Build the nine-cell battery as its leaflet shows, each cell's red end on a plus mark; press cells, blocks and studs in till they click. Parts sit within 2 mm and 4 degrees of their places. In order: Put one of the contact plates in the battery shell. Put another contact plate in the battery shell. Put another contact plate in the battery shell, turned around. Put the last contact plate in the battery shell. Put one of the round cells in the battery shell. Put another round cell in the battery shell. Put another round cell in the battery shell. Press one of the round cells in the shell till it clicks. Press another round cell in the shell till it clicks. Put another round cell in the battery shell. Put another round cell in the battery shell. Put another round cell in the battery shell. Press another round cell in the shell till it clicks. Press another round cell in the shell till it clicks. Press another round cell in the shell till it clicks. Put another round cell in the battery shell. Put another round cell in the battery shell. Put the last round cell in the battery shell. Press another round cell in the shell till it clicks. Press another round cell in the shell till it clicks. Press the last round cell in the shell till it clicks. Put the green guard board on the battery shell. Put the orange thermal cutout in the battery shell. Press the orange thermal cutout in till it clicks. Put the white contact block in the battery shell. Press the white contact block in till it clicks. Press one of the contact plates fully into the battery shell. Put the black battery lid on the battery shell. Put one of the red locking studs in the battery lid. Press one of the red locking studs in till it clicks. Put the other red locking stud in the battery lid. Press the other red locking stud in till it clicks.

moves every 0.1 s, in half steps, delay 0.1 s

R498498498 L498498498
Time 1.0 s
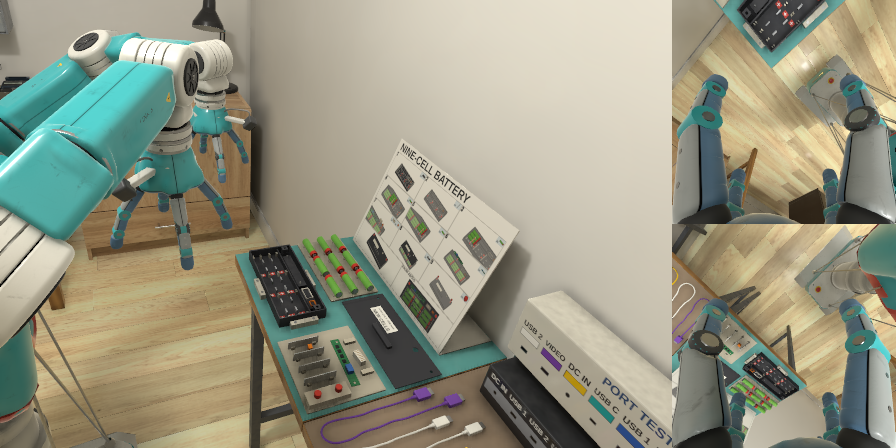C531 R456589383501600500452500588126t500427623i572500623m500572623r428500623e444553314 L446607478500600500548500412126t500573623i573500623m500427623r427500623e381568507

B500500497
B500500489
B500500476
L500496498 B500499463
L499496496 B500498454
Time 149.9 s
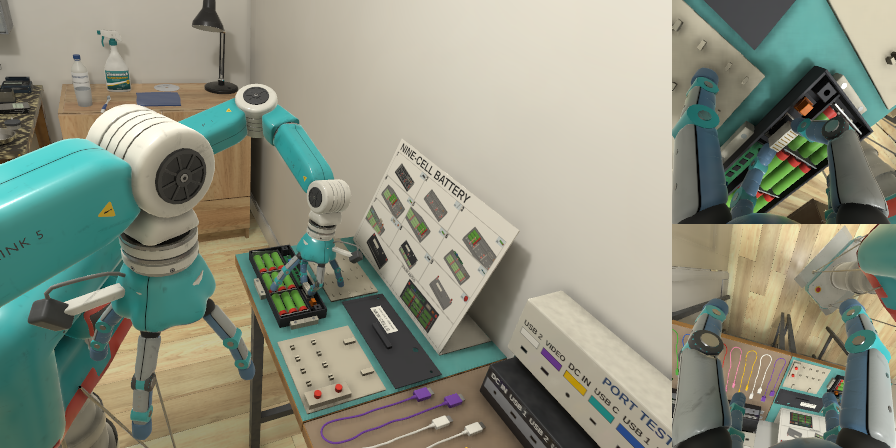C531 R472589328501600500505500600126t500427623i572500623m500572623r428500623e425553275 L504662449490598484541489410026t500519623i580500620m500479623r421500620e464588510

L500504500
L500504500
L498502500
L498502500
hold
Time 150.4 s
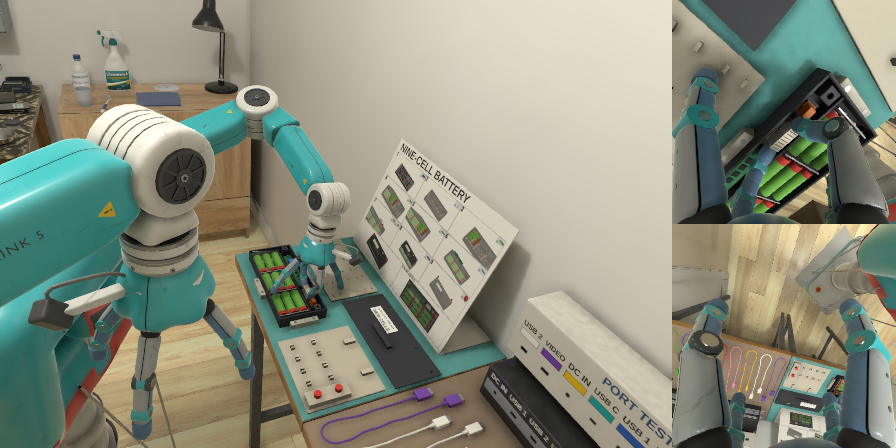C531 R472589328501600500505500600126t500427623i572500623m500572623r428500623e425553275 L504664449490598484541489410026t500519623i580500620m500479623r421500620e465589510

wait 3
L496498499
hold
hold
Lt500496499m500506498
Lt500499499m500502499
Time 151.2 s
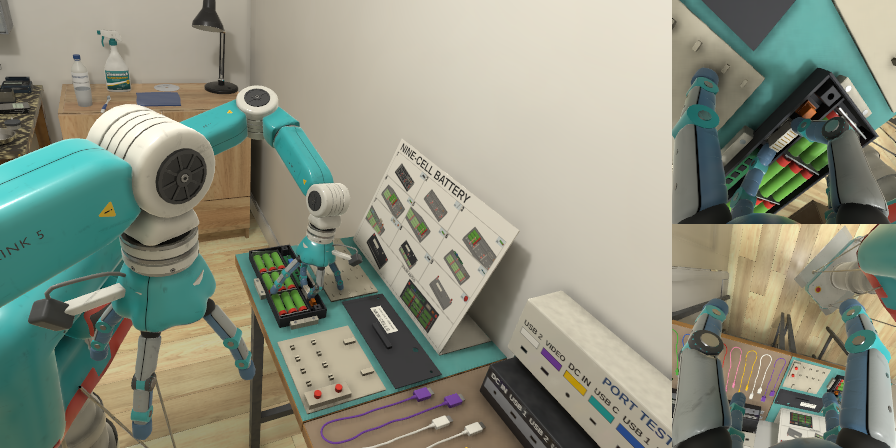C531 R472589328501600500505500600126t500427623i572500623m500572623r428500623e425553275 L504664449490598484541489410026t500519623i580500620m500480623r421500620e465589510

Lt500501500m500499500
Lt500502500m500498500
Lt500503500m500497500
Lm500497500
Lm500499500
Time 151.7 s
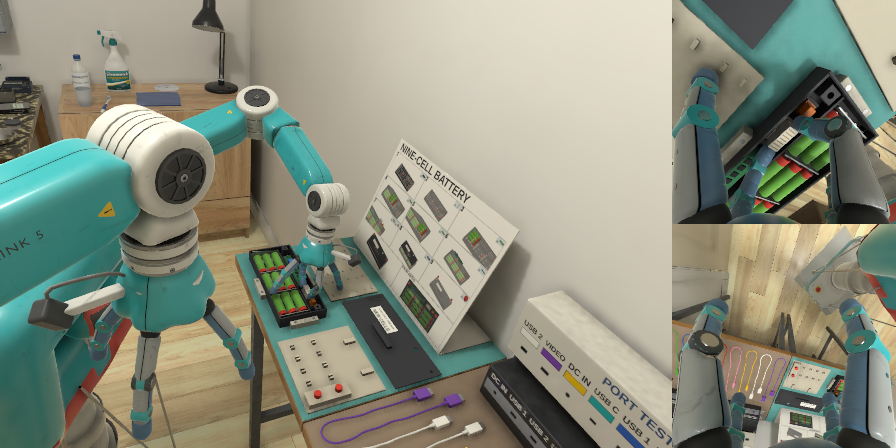C531 R472589328501600500505500600126t500427623i572500623m500572623r428500623e425553275 L504664449490598484541490409032t500522623i580500620m500476623r421500620e465589510

Lt500502500
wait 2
L500494500t500502501
L500490500
L500484500t500503501
L498482500502500500500t500501500
L498480498509500494500t500501500i508500495m500499500r492500495e500478490
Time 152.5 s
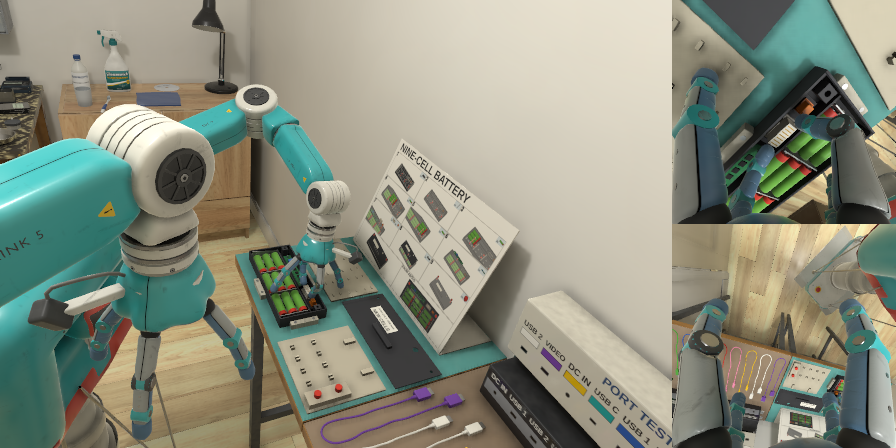C531 R472589328501600500505500600126t500427623i572500623m500572623r428500623e425553275 L504662449490598484541490409035t500524623i580500620m500476623r421500620e464588510

L498482498516500488500i511500493r489500493
L498484498522500487500i511500492r489500493
L500488498520500487500i509500493r490500493
L500492500512500491500i506500495r493500494
hold
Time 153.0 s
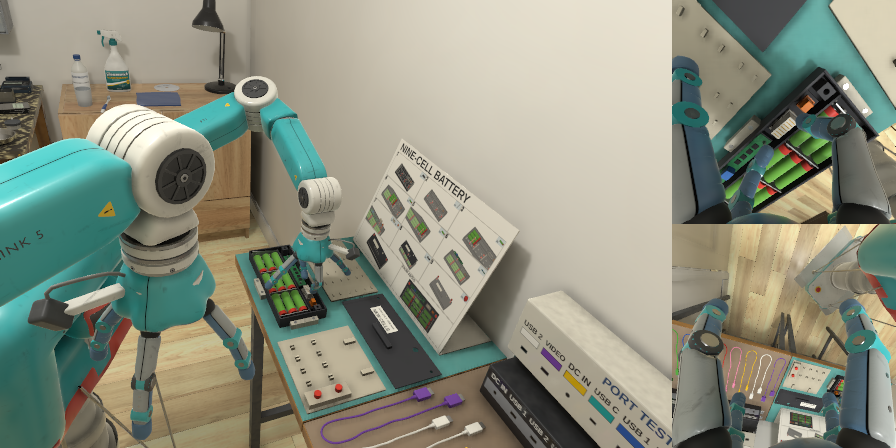C531 R472589328501600500505500600126t500427623i572500623m500572623r428500623e425553275 L504659449500600500541500409036t500525623i594500610m500475623r406500610e465582506

L498498500i502500498r498500498
Lr498500498
Li501500499r498500498
hold
Lr498500498
L498498498r496500496
hold
L498498500
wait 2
L498498500t500495500m500504500
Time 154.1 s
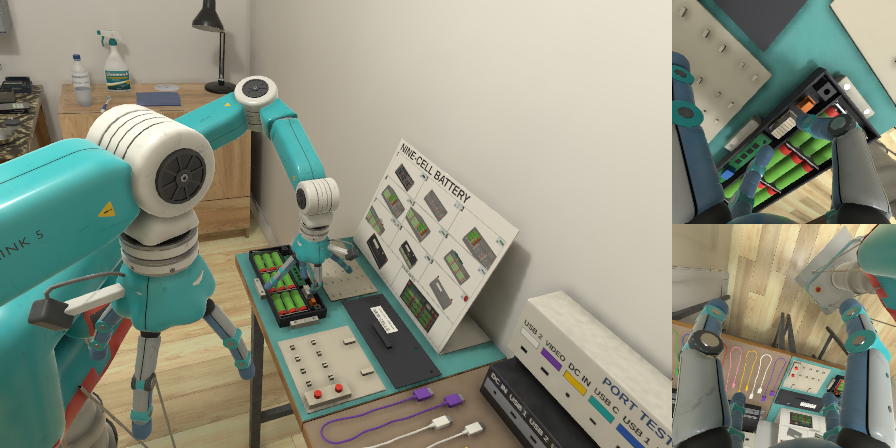C531 R472589328501600500505500600126t500427623i572500623m500572623r428500623e425553275 L504659449500600500541500409036t500525623i596500609m500475623r408500612e465582506

L498500500
Lt500495500m500504500
L498500500t500495500m500504500
L498502498t500495500m500504500
Lt500495500m500504500
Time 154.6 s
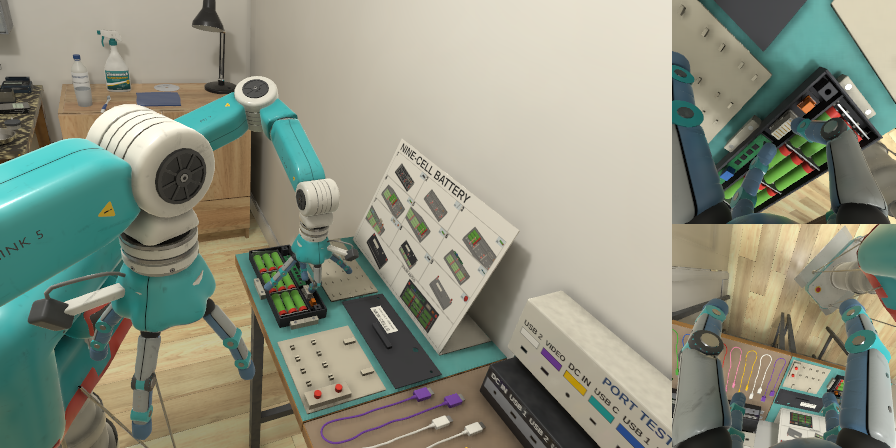C531 R472589328501600500505500600126t500427623i572500623m500572623r428500623e425553275 L504660449500600500541500409022t500517623i596500609m500481623r408500612e466583506

L500500500t500495500m500504500
L500500500t500495500m500504500
L498500500t500495500m500505500
L498504500t500495500m500505500
L498518500t500495500m500505500
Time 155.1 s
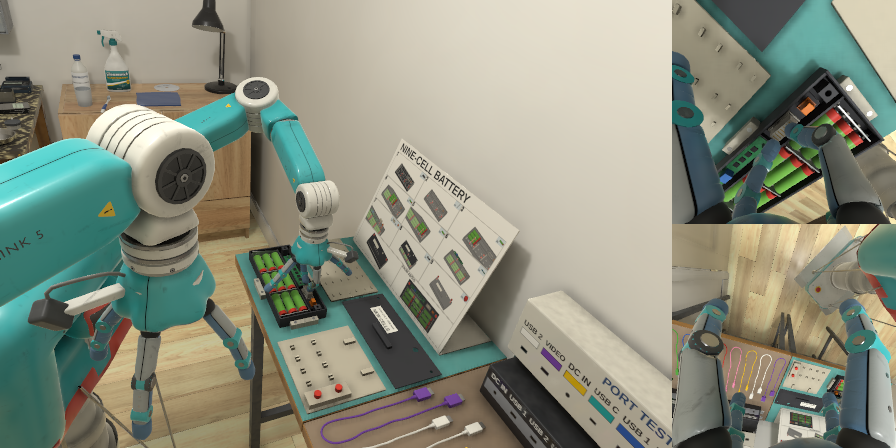C531 R472589328501600500505500600126t500427623i572500623m500572623r428500623e425553275 L504660449500600500541500409010t500510623i596500609m500486623r408500612e466583506

L498530500t500495500m500505500
L497530503500500502500t500496500m500505500
L497524505
L495508507m500504500
L495492507m500504500
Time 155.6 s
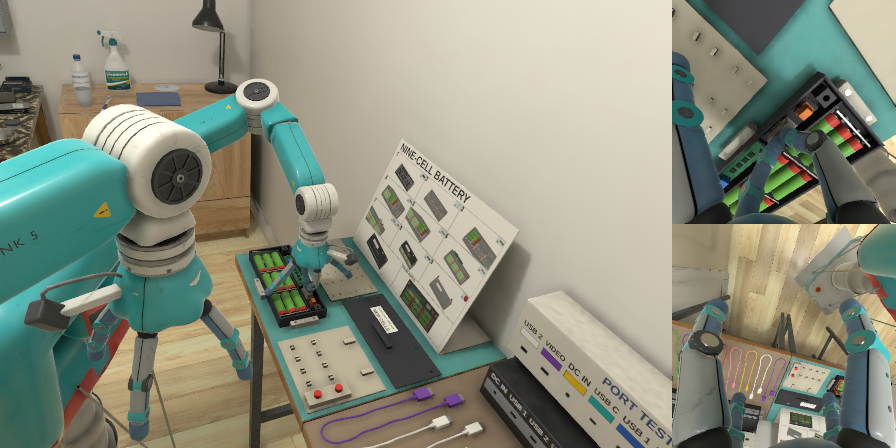C531 R471589328501600500505500600126t500427623i572500623m500572623r428500623e425553275 L505662448501600499541499409000t500504623i596500609m500492623r408500612e466584505

L495490505m500505500
Lt500492496i500500501m500510495
Lt500480486i497500503m500526480r499500499
L500496500t500471475i495500504m500537462r501500501
Lt500470473i493500506m500538458r503500503
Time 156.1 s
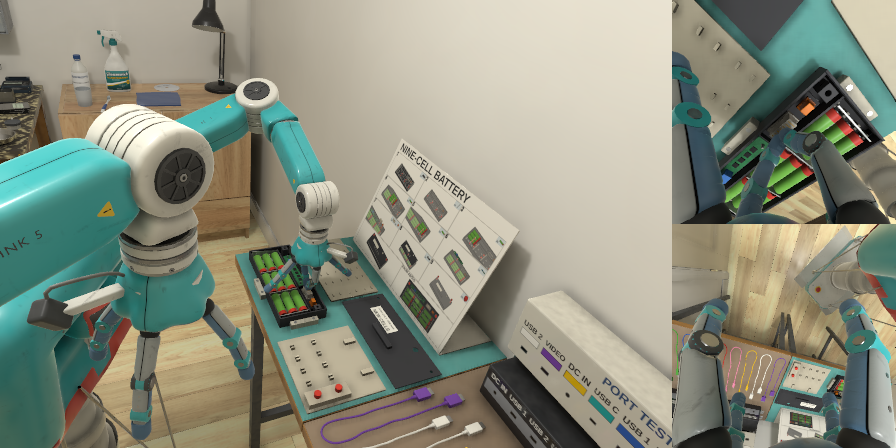C531 R472589328501600500505500600126t500427623i572500623m500572623r428500623e425553275 L504661449500600500541500409000t500502623i595500610m500495623r408500613e466584506

Lt500471473i494500505r504500503
L500496500t500474476i494500504m500535463r506500504
Lt500480483i493500505m500529473r506500504
Lt500486488m500522482r506500504
Lt500493494i494500503m500513490r506500503
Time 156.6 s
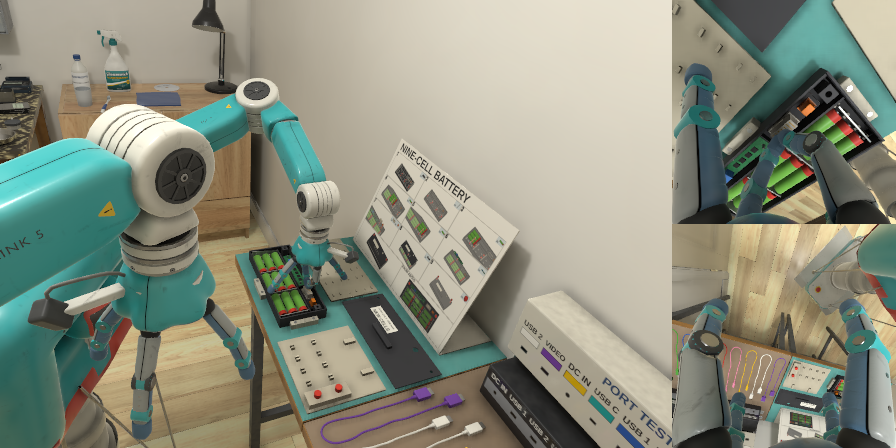C531 R472589328501600500505500600126t500427623i572500623m500572623r428500623e425553275 L504660449500600500541500409000t500502622i583500619m500495622r416500618e466584506

Lt500500499m500502498r506500503
Lt500500499i501500499m500501499r501500501
L491490506500496500500t500500499i502500499m500501499r499500499
L480478519500490500500i503500498r496500497
L466476532500470500500i503500498r492500495
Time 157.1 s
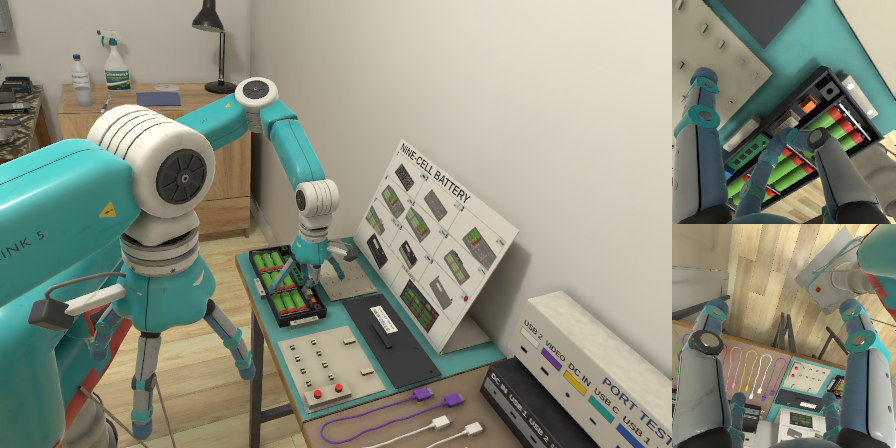C531 R472589328501600500505500600126t500427623i572500623m500572623r428500623e425553275 L502659450500600500544500410000t500505622i581500619m500494622r420500621e464583508

L454484543500442500500i503500498m500502499r490500493e455484539
L449494548502426500500t500503501i514500490m500497502r485500488e450486542
L451496546502420500500t500502501i513500490m500499502e451492539
L454496541500420500500e453498537
L456498540500418500500t500499500m500503500e452500535
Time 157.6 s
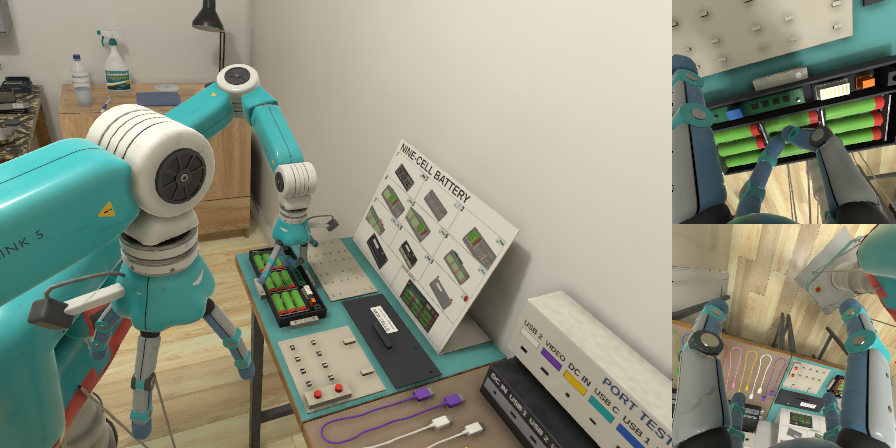C531 R472589328501600500505500600126t500427623i572500623m500572623r428500623e425553275 L490657462500600500590500455002t500507622i594500611m500492624r409500613e451580519

L456498540500418500500
L456496540500420500500t500499500m500502499
L452498543500422502500t500491493i502500498m500517488r497500497
L449500548500424502500t500480484i500500499m500531472r499500500
L453502545502442500500t500478481i496500503m500533467r504500503
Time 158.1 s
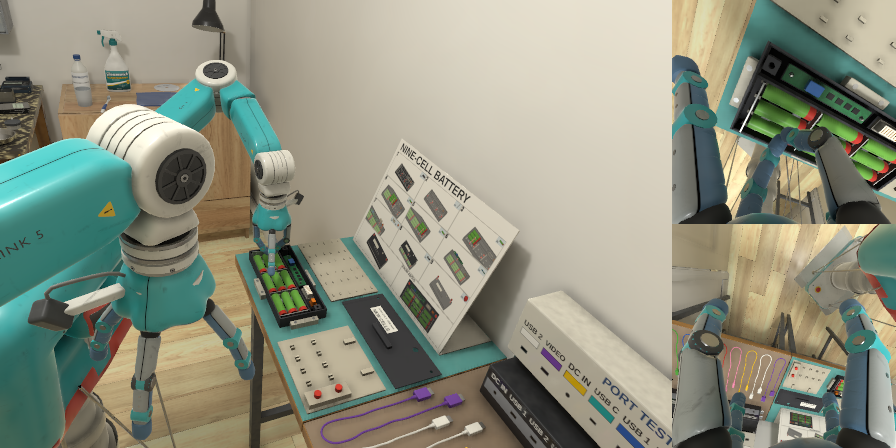C531 R472589328501600500505500600126t500427623i572500623m500572623r428500623e425553275 L479657473500600500598500521000t500505621i592500612m500496622r408500612e439582527

L461506535502470500500t500485488i493500505m500525479r507500505
L476506522t500492494i492500506m500516488r505500504
Lt500499498i493500504m500507495r506500504
L498498500t500504501i499500501m500500499r506500504
Li504500498m500499500r501500501
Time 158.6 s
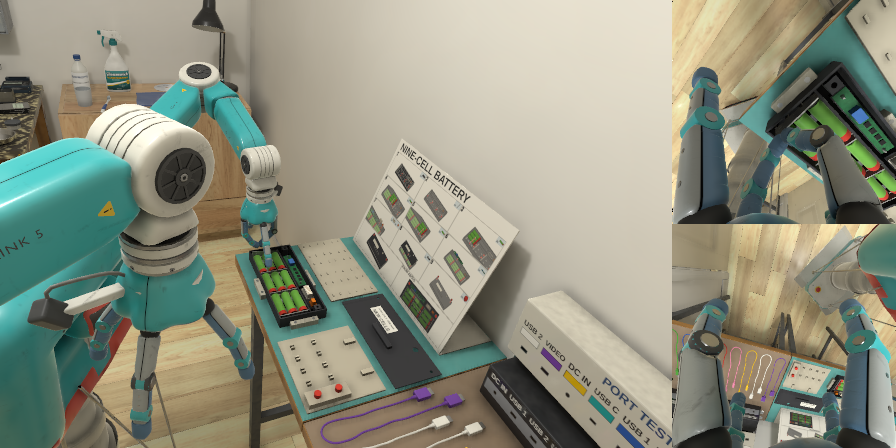C531 R472589328501600500505500600126t500427623i572500623m500572623r428500623e425553275 L472659479500600500591500540000t500506621i580500620m500496621r416500618e427585532

Lr498500499
L500500500t500495497i507500495m500507495r495500496
L500508498t500483488m500523480r495500496
L500512498t500475479i504500497m500533465r497500498
L500512498t500481484i499500501m500527474r502500501
L498510500t500487490i495500503m500520484r505500503
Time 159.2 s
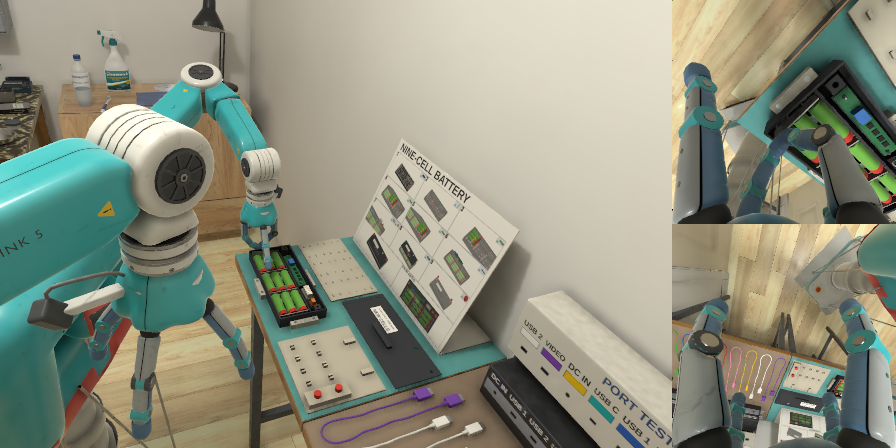C531 R472589328501600500505500600126t500427623i572500623m500572623r428500623e425553275 L472661479500600500592500540000t500505619i586500617m500498619r414500617e429585532

L498508500t500494495i494500504m500511492r506500504
L498508500t500501499i495500503m500502499r506500503
L498510500t500498499i499500500m500504498r502500501
L498512500t500486491i505500497m500519485r497500498
Lt500476481i505500497m500530469r498500498
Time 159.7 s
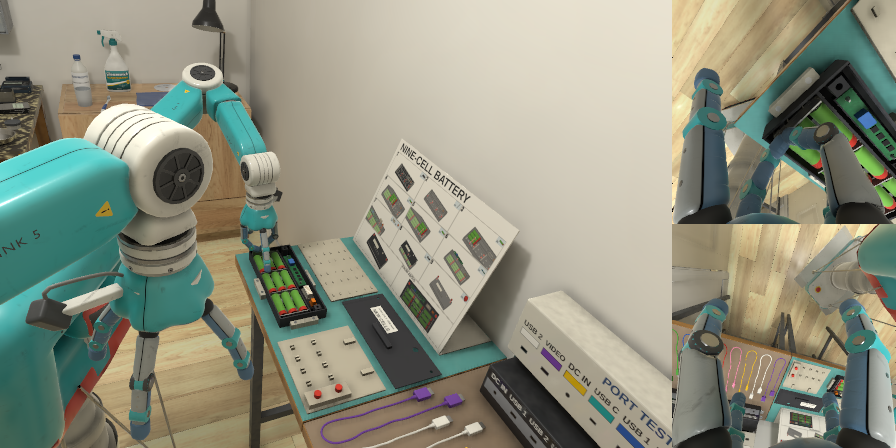C531 R471589328501600500505500600126t500427623i572500623m500572623r428500623e425553275 L472662479501600501592499540000t500507619i579500621m500498618r421500621e429586532

L498506500498498502500t500475481i501500499m500532468r499500499
L496496501i501500499m500532468r502500501
L496486499t500476481i500500499r504500502
L498476498t500475480i498500501m500533466
L498476500i496500502
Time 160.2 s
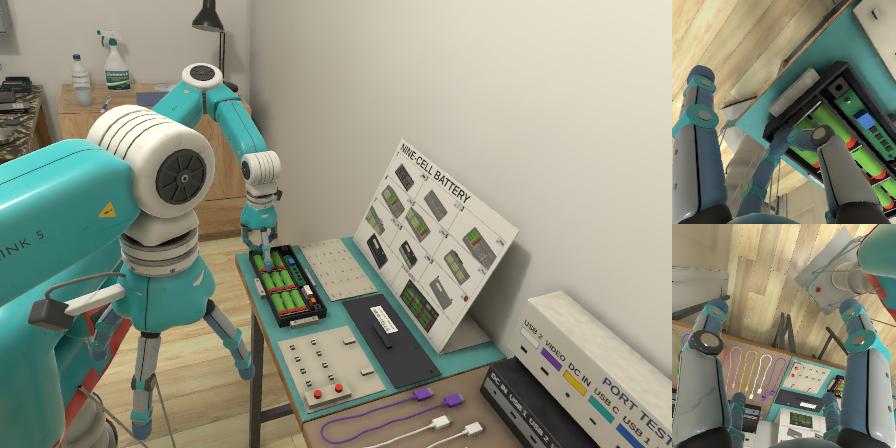C531 R472589328501600500505500600126t500427623i572500623m500572623r428500623e425553275 L472661479500600500591500541000t500505620i583500618m500498619r421500621e428585532

Lt500474478i494500503m500533465r502500501
Li496500502m500534465r502500501
Lt500474478i496500502
Lm500535464
L496502499t500477481i496500502m500532467r502500501
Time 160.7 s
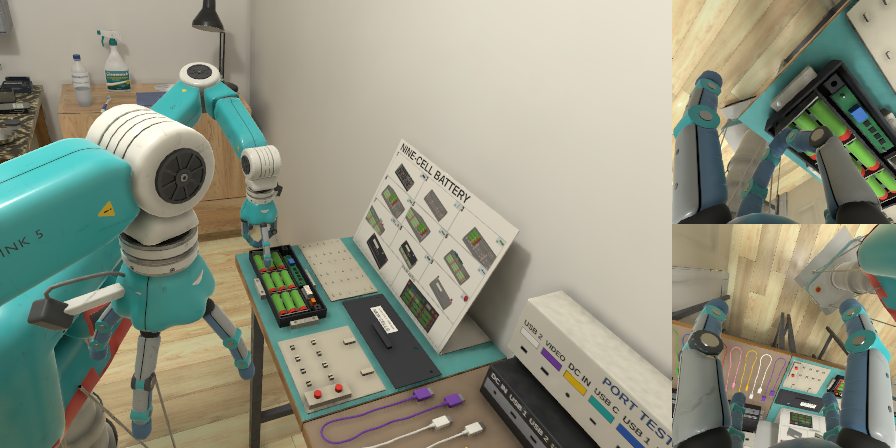C531 R472589328501600500505500600126t500427623i572500623m500572623r428500623e425553275 L472659479500600500591500541000t500504620i576500622m500498621r424500622e427585532

L491508496t500483486i494500502m500526476r505500502
L491512496t500489491i494500502m500519485r506500502
L496510499t500495496i494500502m500510493r506500502
L498508500t500501500i494500502m500499500r505500502
L498506498t500502500i504500499m500498500r496500498
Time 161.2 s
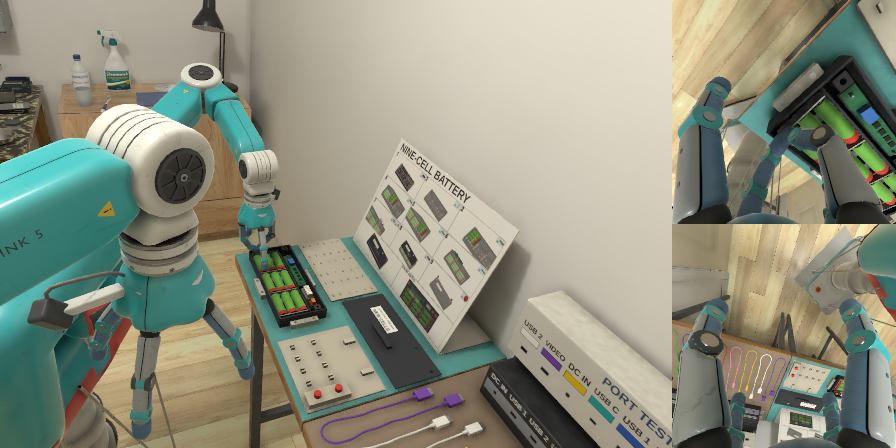C531 R472589328501600500505500600126t500427623i572500623m500572623r428500623e425553275 L471661478500600500591500541000t500507621i568500625m500498620r431500625e428586532

L496504499i511500496m500498501r490500496
L494504499t500489493i514500494m500514490r486500494
Lt500478484m500527475r491500495
L493502497t500473478i502500498m500532465r498500499
L493502497i499500500r502500501
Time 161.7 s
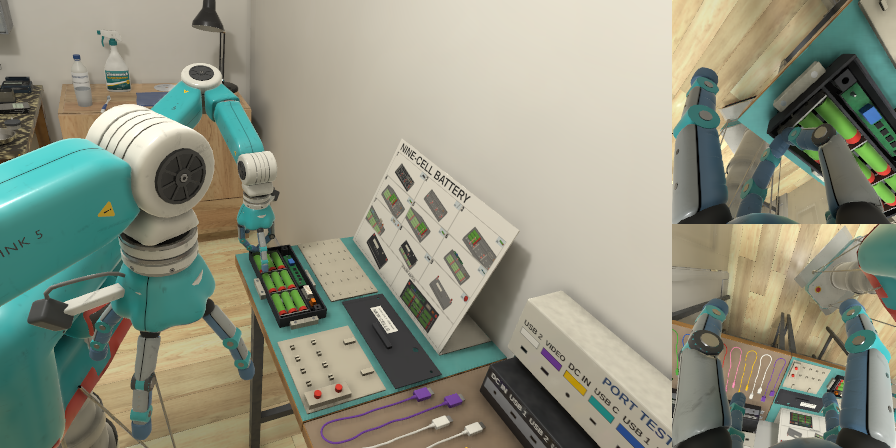C531 R472589328501600500505500600126t500427623i572500623m500572623r428500623e425553275 L470662478500600500591500541000t500505620i581500619m500499619r419500619e428586532

L494502499i497500501m500532466r504500502
Lt500475479i496500502m500533466
Lt500474479r503500501
Lr502500501
Lm500533465
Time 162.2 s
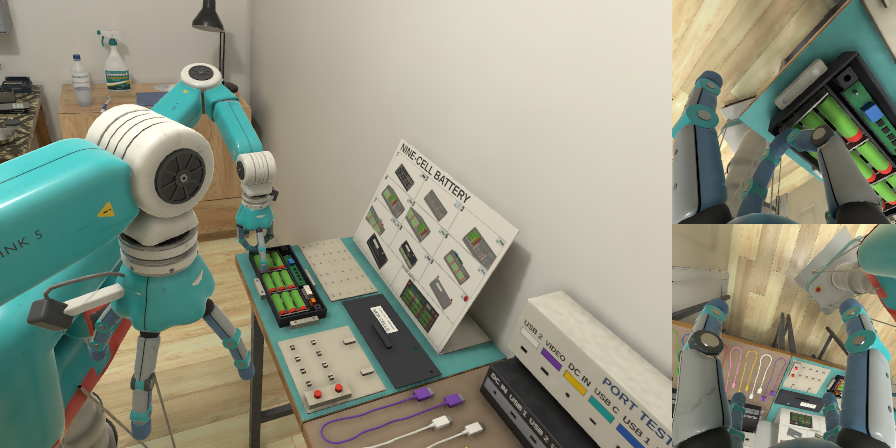C531 R472589328501600500505500600126t500427623i572500623m500572623r428500623e425553275 L470661478501600500591499541000t500505620i576500621m500498620r424500621e428586532

L494498499t500474478m500534464
L491494498
L485496495t500473478i499500500
L482498494t500473477
L487500497m500533465
L496504499
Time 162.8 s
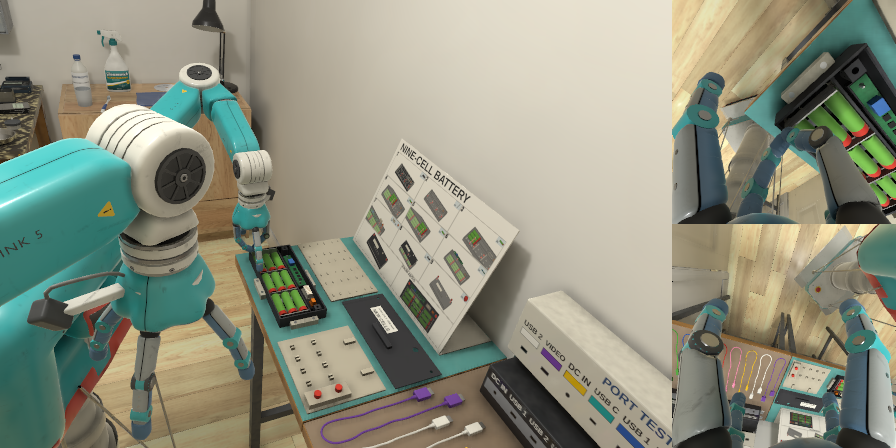C531 R472589328501600500505500600126t500427623i572500623m500572623r428500623e425553275 L467661477500600500591500541000t500505621i575500622m500499619r424500622e426586533

L500506502
L503508503m500534464
L504510501t500479483i496500502m500529473r505500502
L504512501t500486489i494500502m500523481r506500502
L501510504t500493495i494500502m500515489r506500502
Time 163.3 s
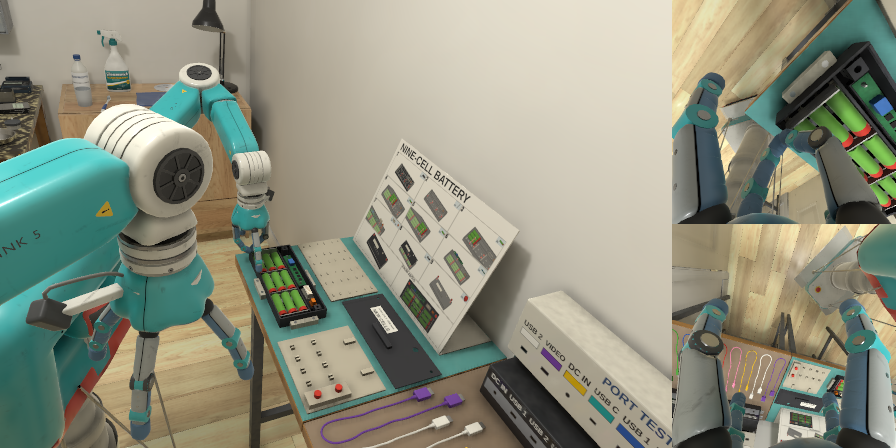C531 R471589328501600500505500600126t500427623i572500623m500572623r428500623e425553275 L468661477501600500591500541000t500503619i573500622m500496622r426500623e427586532

L497510507t500501501i494500502m500506496r506500502
L498508502t500505503i501500500m500502499r499500500
L500508498t500500499i509500497m500511493r491500497
Lt500490491i512500495m500526477r488500495
L498506502t500482482i508500497m500535460r492500496
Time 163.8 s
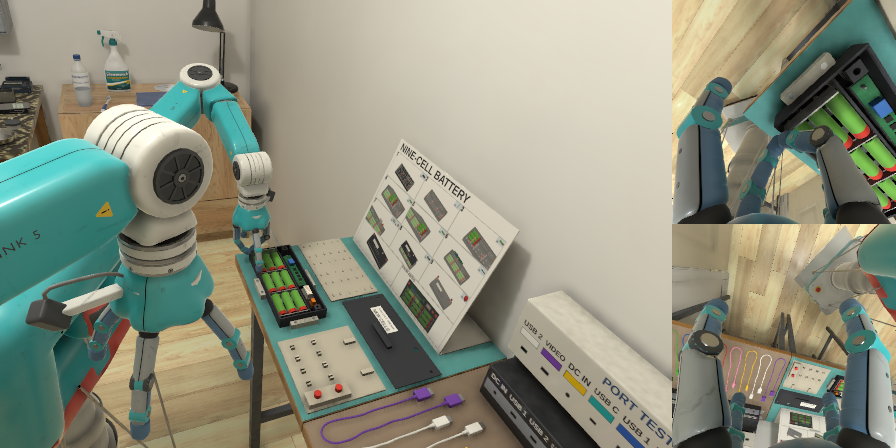C531 R471589328501600500505500600126t500427623i572500623m500572623r428500623e425553275 L468662477500600500591500541000t500502617i574500622m500495622r426500623e428586532

Lt500482483i502500499m500533462r498500499
Lt500488490i494500503m500527474r506500502
Lt500495495i494500503m500520483r506500503
Lt500501499i494500503m500511492r506500503
Lt500506503i494500502m500502499r506500503
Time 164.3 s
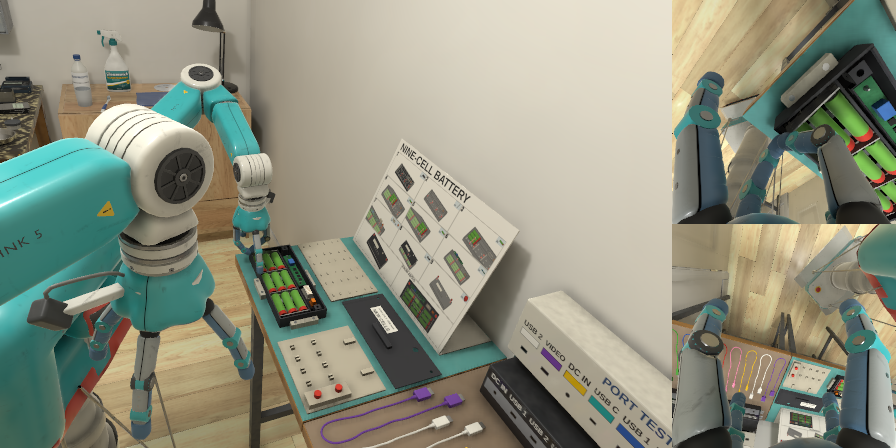C531 R472589328501600500505500600126t500427623i572500623m500572623r428500623e425553275 L468663477500600500591500541000t500502616i574500623m500496620r423500621e427586533

L498496500t500509504i498500500m500496502r505500502
L498490502i506500497r498500499
L500484502t500501500i512500495m500506496r493500496
L504478501t500485491i511500495m500525479r491500495
L502480502t500473479i505500498m500535460r495500498
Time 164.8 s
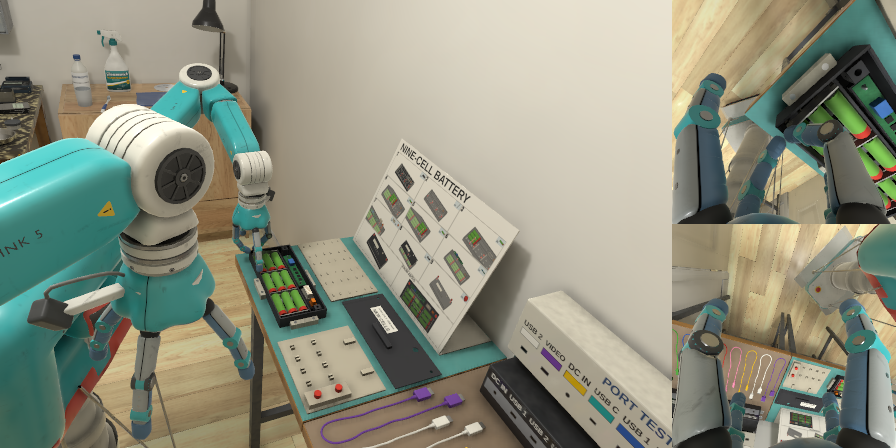C531 R472589328501600500505500600126t500427623i572500623m500572623r428500623e425553275 L468660477500600500591500541000t500508617i579500620m500497619r422500620e426586533

Lt500477481i497500501m500530465r503500502
Lt500484487i494500503m500525475r506500503
L500498500t500491492i494500503m500519484r506500503
Lt500497497i494500503m500511492r506500503
Lt500503501i494500503m500502499r506500503
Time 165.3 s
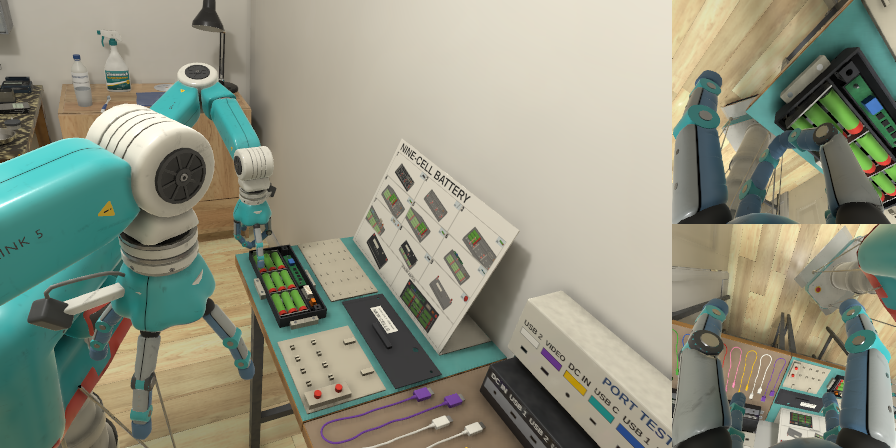C531 R472589328501600500505500600126t500427623i572500623m500572623r428500623e425553275 L469659477500600500591500541000t500504616i576500622m500497619r424500622e426586533

Lt500507503i496500502m500495503r504500502
Li502500498r498500498
L500500500t500503502i508500496r492500496
Lt500488494i511500494m500516488r489500494
Lt500475483i508500496m500532469r492500496
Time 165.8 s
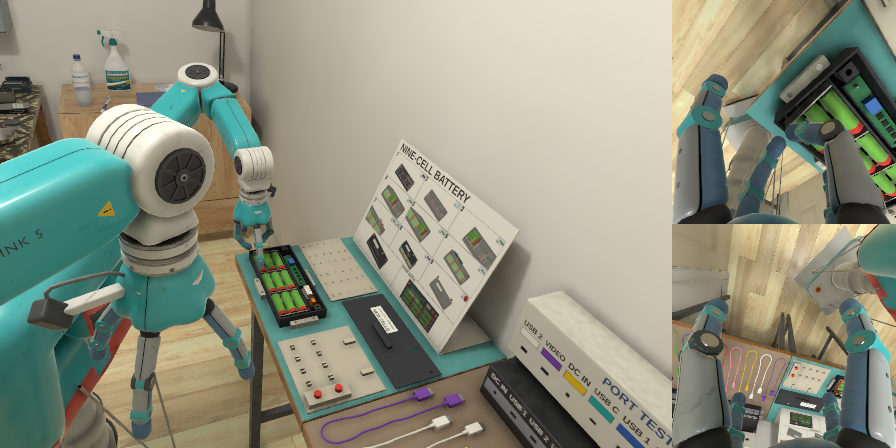C531 R472589328501600500505500600126t500427623i572500623m500572623r428500623e425553275 L469659477500600500591500541005t500511619i575500622m500493621r425500622e426586533

Lt500473477i502500499m500534460r498500499
Lt500480483i494500503m500528471r506500503
Lt500485488i494500503m500524477r506500503
Lt500501500i501500499m500506496r499500499
Lt500536511i511500494m500473511r489500494
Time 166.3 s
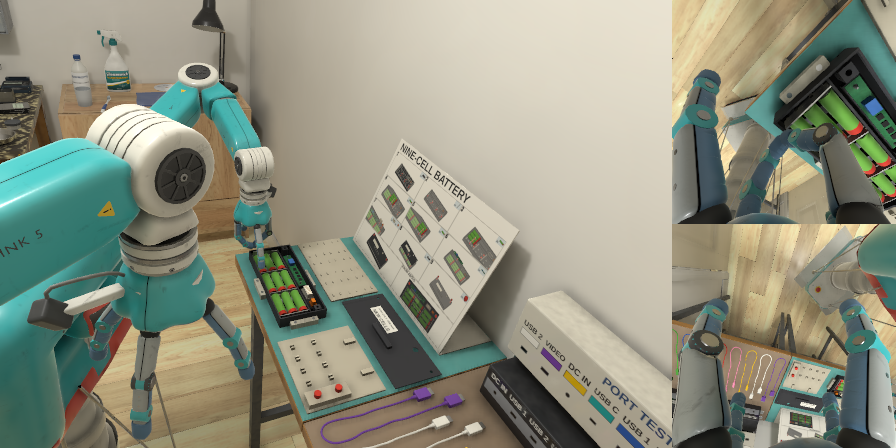C531 R472589328501600500505500600126t500427623i572500623m500572623r428500623e425553275 L469659477500600500591500541000t500505618i577500621m500498618r423500621e426586533

Lt500565507i516500490m500434508r485500491
Lt500562501i511500493m500430502
Li510500493m500452494r490500492
Lt500514495m500478493r494500495
Lt500504498
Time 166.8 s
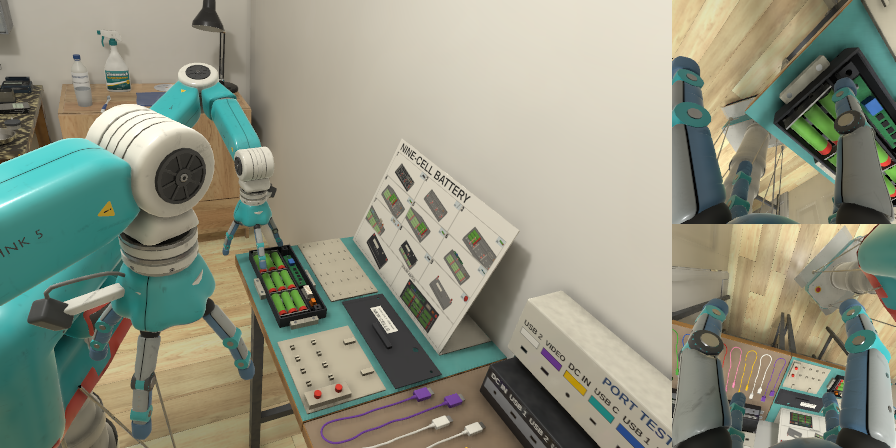C531 R472589328501600500505500600126t500427623i572500623m500572623r428500623e425553275 L469659477500600500591500541126t500574624i595500610m500430625r406500611e426586533

Lt500500499m500497499
L502498502500516500500t500491500m500507500
L507496505498550502500t500487500m500513501e507492492
L513496505499574504500t500489500m500511500
L513498505499582506500t500491500m500508499
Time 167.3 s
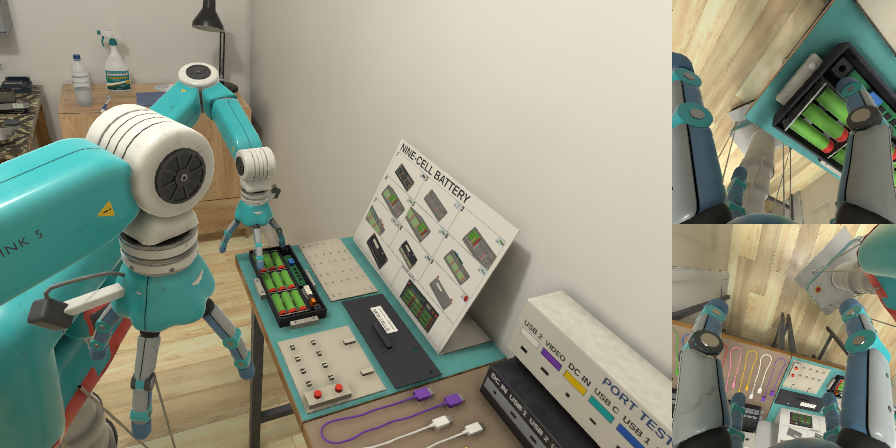C531 R472589328501600500505500600126t500427623i572500623m500572623r428500623e425553275 L470659478499600500598501518117t500565623i595500610m500435624r404500609e427585532

L511500506501584506500t500493500m500508499
L511500504501584506500t500494500m500509500
L511500502501584506500t500495500m500510500
L511500504503584503500t500494500m500511500
L511502504503582503500t500493500m500511499
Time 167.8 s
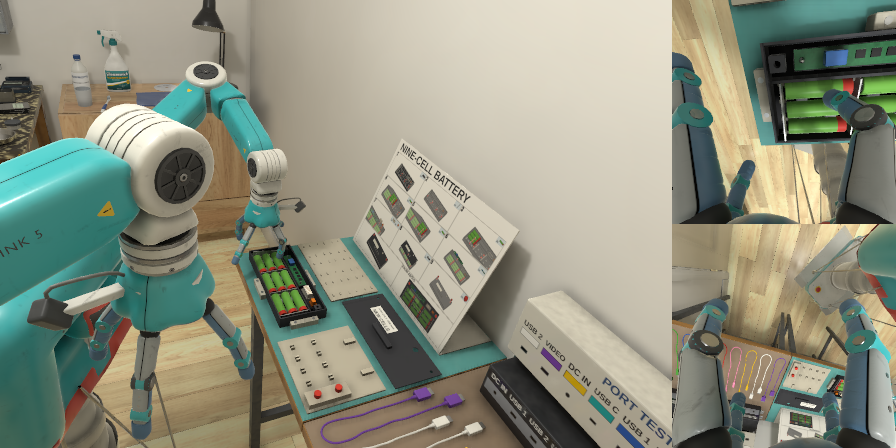C531 R472589328501600500505500600126t500427623i572500623m500572623r428500623e425553275 L473659479494600503586507449095t500555623i595500610m500447624r404500609e432584530

L511502504505582503500t500493500m500511496e520494489
L511502504505568503500t500493500m500512492
L506500501502534502500t500493499m500513489
L500500500500508500500t500493497m500511492
L498498500t500491493m500510495
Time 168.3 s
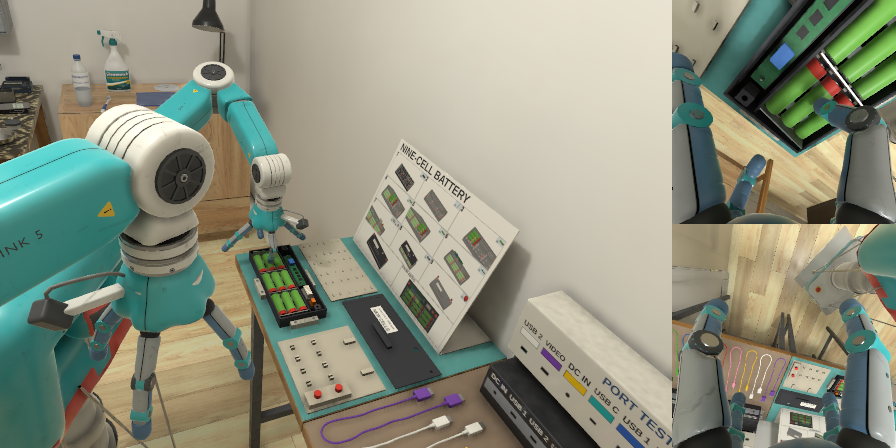C531 R472589328501600500505500600126t500427623i572500623m500572623r428500623e425553275 L476660480495599510540511409062t500543623i595500610m500468614r404500609e436583528

Lt500489490m500510498
Lt500489491m500513499
Lt500491495m500512500
Lt500493498m500511500
Lt500495500m500505500
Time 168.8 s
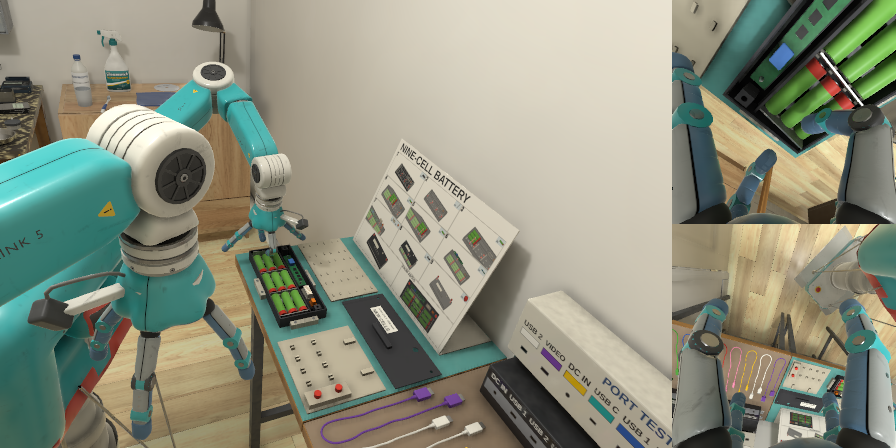C531 R472589328501600500505500600126t500427623i572500623m500572623r428500623e425553275 L476660480496599510541511409030t500527612i595500610m500484611r404500609e436583528

Lt500495500m500504500
Lt500493500
Lt500487500
Lt500494497i500500499m500509495r501500501
Lt500499500i501500499m500500499r499500500
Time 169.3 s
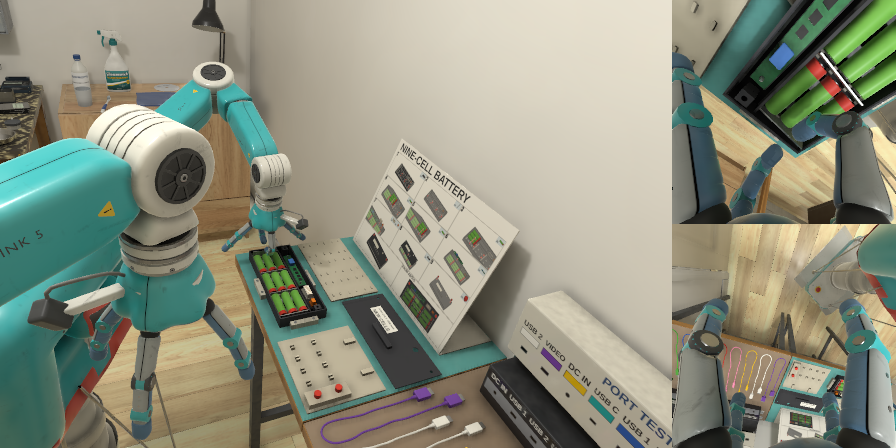C531 R472589328501600500505500600126t500427623i572500623m500572623r428500623e425553275 L476660480496599510541511409012t500515612i595500610m500489611r404500609e436583528

Lt500498499m500502498
Lt500490495i501500499m500510492r502500502
Lt500496501i503500498m500497502r500500499
Lt500500502i503500497
hold
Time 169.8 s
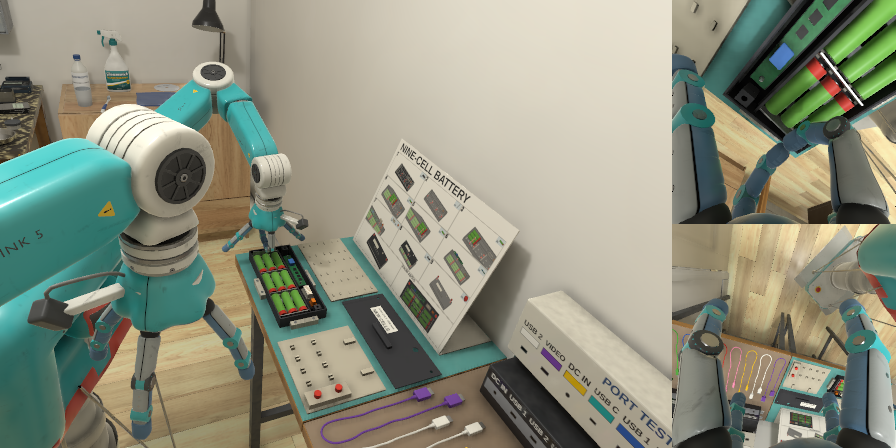C531 R472589328501600500505500600126t500427623i572500623m500572623r428500623e425553275 L476660480496599510541511409001t500509610i594500610m500494608r406500610e436583528

Lr498500498
L498498500r498500498
L496502501r498500498
L494506501
L494508501r498500498
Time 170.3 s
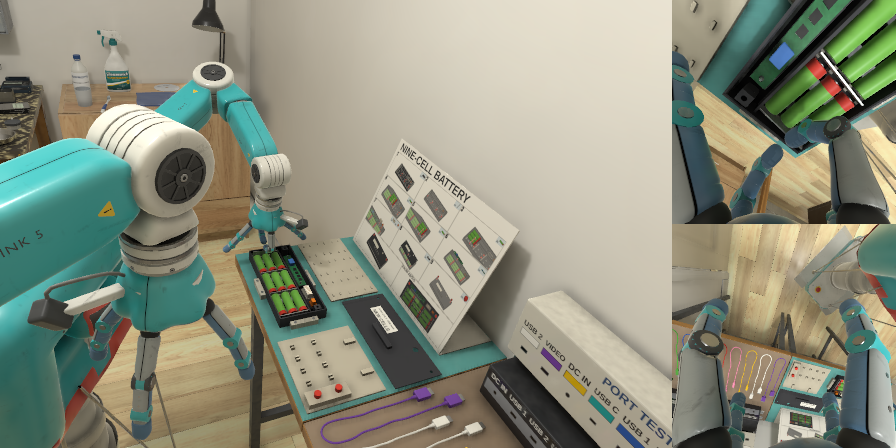C531 R472589328501600500505500600126t500427623i572500623m500572623r428500623e425553275 L476661480496599510541511409008t500511611i596500608m500489611r408500612e436584529

L494510499r498500498
L496510499r498500498
L500506500
L500504500
L498504500
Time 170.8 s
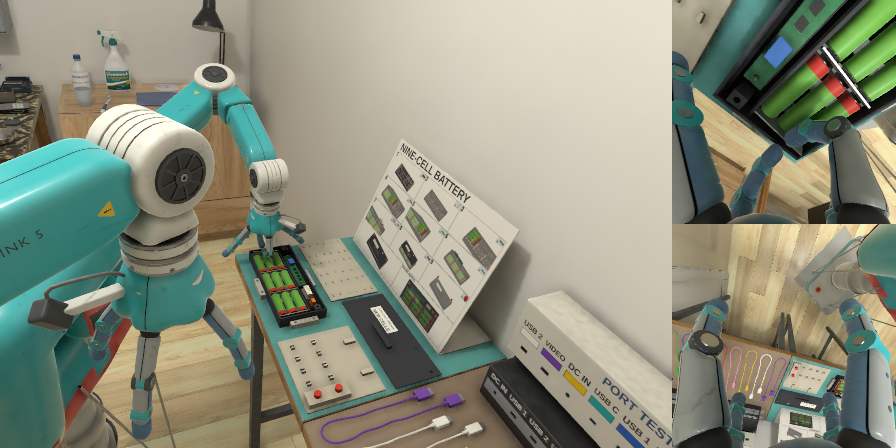C531 R472589328501600500505500600126t500427623i572500623m500572623r428500623e425553275 L475664480496599510541511409008t500511611i597500608m500489611r410500614e437584529

L498502500
L498500500
L500500500
hold
hold
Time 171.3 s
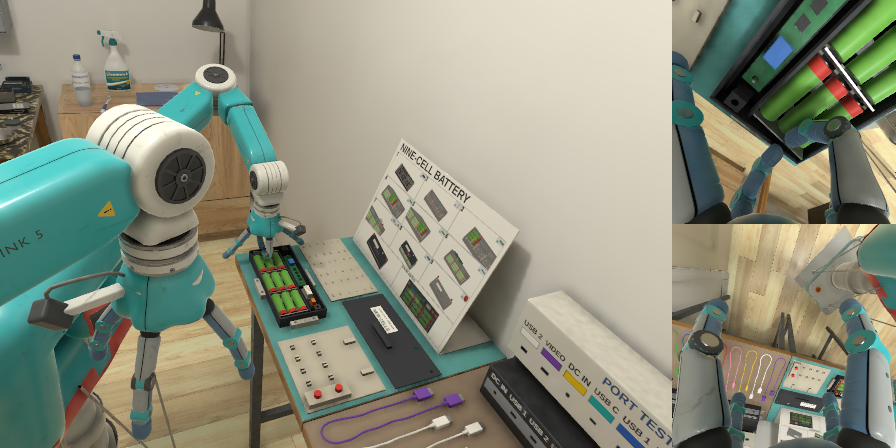C531 R472589328501600500505500600126t500427623i572500623m500572623r428500623e425553275 L475665480496599510541511409008t500511611i597500608m500489611r410500614e437585529

hold
Lt500495500m500505500r494500495
hold
Lt500495500m500506500
Lt500498500m500502499
Lt500497498i498500502m500505497r500500499
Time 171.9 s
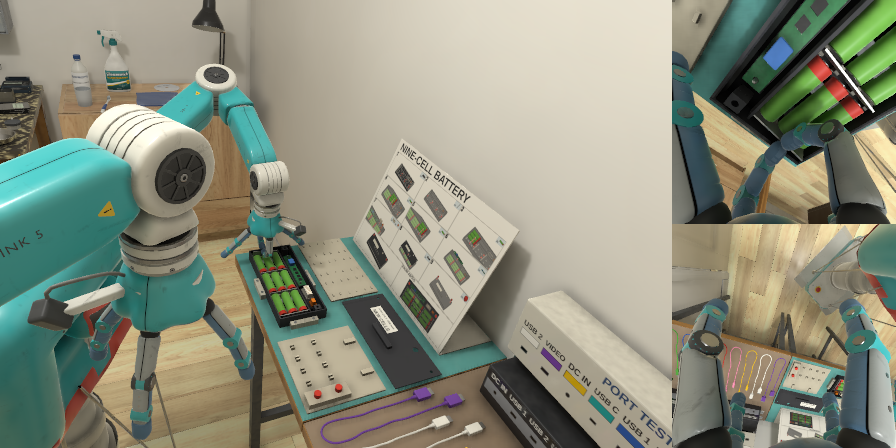C531 R472589328501600500505500600126t500427623i572500623m500572623r428500623e425553275 L475665480496599510541511409000t500506611i597500608m500494612r405500609e437585529

Lt500496497i496500504m500506495r502500502
Li495500504m500505497r504500503
Li495500504m500506496r504500503
Lt500496497i495500504m500507495r504500503
Lt500495497i495500504r505500504
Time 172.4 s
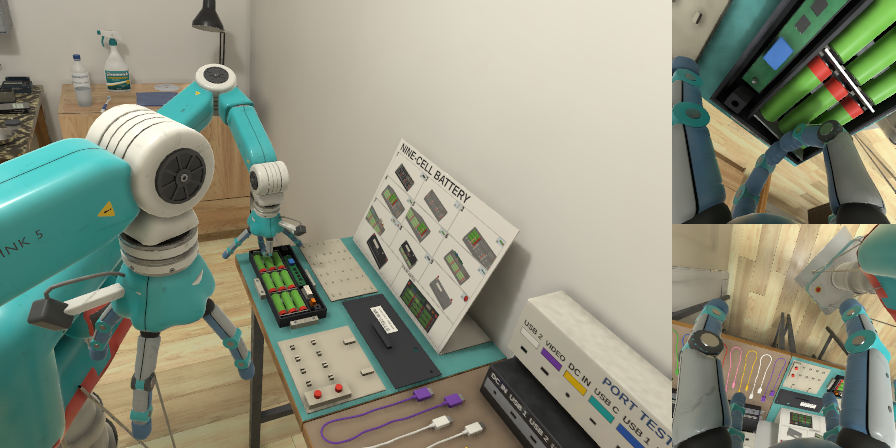C531 R472589328501600500505500600126t500427623i572500623m500572623r428500623e425553275 L475665480496599510541511409000t500505611i591500613m500495611r409500613e437585529

Li494500504r506500504
Li494500504r506500504
Lt500495496i494500503
L498498500500502498500i494500503r504500502
L498496498501502496500
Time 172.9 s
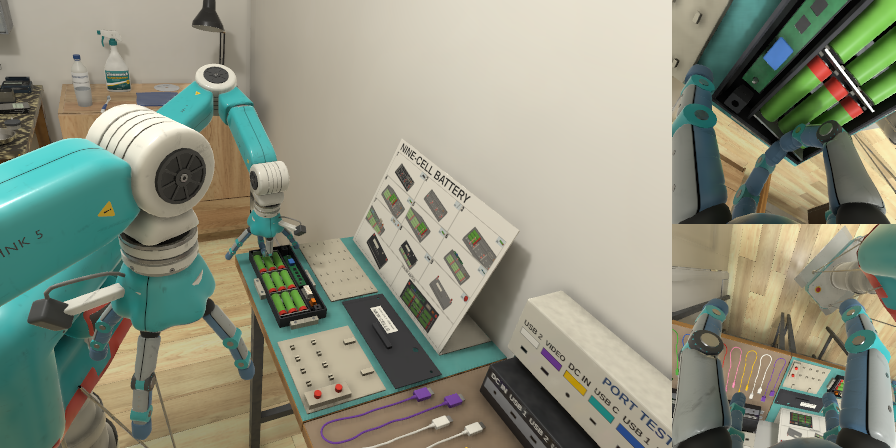C531 R472589328501600500505500600126t500427623i572500623m500572623r428500623e425553275 L475665480496599510540510409000t500505611i581500619m500494611r417500619e437585529

L498496498503500493500i494500503r503500502
L498496500504500491500r504500502
L498494500504500491500
L498494498504500491500r501500500
L498496498504500491500r501500500
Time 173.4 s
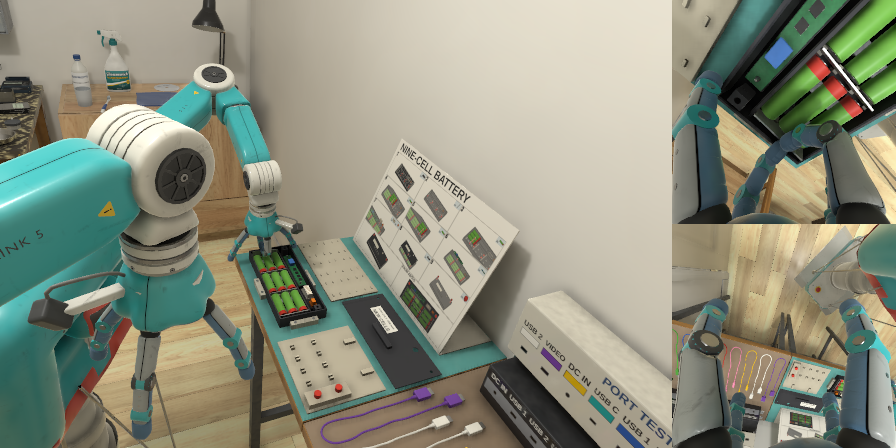C531 R472589328501600500505500600126t500427623i572500623m500572623r428500623e425553275 L475664480504599513541510409000t500505611i576500622m500494611r422500621e436585529

L498496500504500491500r502500501
L498496500503500493500
hold
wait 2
L498498500
L498500500502500498500
